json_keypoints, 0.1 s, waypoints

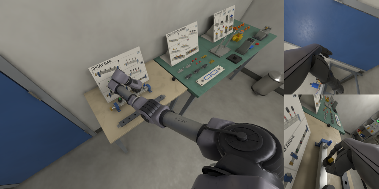R 551 -450 940, 0 0 -100, -65 -76 0, 15, tips 15 26 124, 22 67 126, 5 45 64, -12 43 56, -28 40 51. L 503 376 929, 42 55 -72, -89 9 -45, 96, tips 15 12 123, 26 -105 124, 5 -106 125, -16 -106 122, -40 -102 103. Base. Head -53 56. Camera 203 -57 1655, 34 -45 -83, -80 -60 0
{"right": {"points": [551.9, -449.9, 1060.5, 562.9, -436.8, 940.4, 540.0, -463.3, 940.5], "thumb": [15.1, 25.7, 124.3], "index": [22.2, 66.8, 125.8], "middle": [5.0, 44.8, 63.5], "ring": [-11.7, 42.5, 56.4], "little": [-27.7, 39.9, 51.3]}, "left": {"points": [452.8, 309.9, 1016.3, 451.5, 380.8, 903.4, 554.7, 370.5, 955.4], "thumb": [15.0, 12.0, 123.1], "index": [25.9, -105.4, 124.4], "middle": [5.0, -106.2, 125.3], "ring": [-16.1, -106.3, 121.7], "little": [-39.7, -102.0, 103.2]}, "base": [0.0, 0.0, 0.000], "head": [-0.923, 0.979]}

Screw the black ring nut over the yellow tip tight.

{"right": {"points": [551.7, -449.8, 1059.4, 561.0, -435.1, 939.3, 541.6, -464.9, 939.5], "thumb": [15.1, 24.9, 124.4], "index": [22.2, 67.3, 125.3], "middle": [5.0, 44.6, 62.8], "ring": [-11.7, 43.5, 55.3], "little": [-27.2, 39.0, 51.6]}, "left": {"points": [452.5, 310.2, 1016.3, 451.2, 381.1, 903.4, 554.4, 370.8, 955.4]}, "base": [0.2, 0.1, 0.001]}
